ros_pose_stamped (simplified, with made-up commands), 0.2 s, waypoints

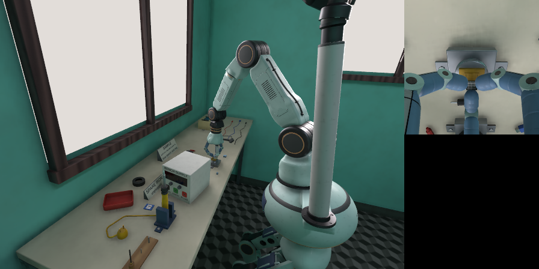R 357 -176 826, 0 0 -100, 43 90 0, 12, tips 0 -14 133, 12 7 133, -12 6 133. Base. Camera 35 777 1343, 36 -86 -36, -91 -40 4
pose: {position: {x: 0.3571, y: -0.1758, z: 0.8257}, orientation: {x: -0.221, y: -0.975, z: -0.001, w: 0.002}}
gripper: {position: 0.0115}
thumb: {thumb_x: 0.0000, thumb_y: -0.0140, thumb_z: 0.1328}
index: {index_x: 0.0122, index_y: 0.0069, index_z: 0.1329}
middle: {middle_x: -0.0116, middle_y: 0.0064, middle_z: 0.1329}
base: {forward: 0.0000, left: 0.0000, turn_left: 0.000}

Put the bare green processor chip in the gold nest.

pose: {position: {x: 0.3571, y: -0.1758, z: 0.8217}, orientation: {x: -0.221, y: -0.975, z: -0.001, w: 0.002}}
gripper: {position: 0.0000}
thumb: {thumb_x: 0.0000, thumb_y: -0.0104, thumb_z: 0.1305}
index: {index_x: 0.0072, index_y: 0.0043, index_z: 0.1295}
middle: {middle_x: -0.0065, middle_y: 0.0038, middle_z: 0.1295}
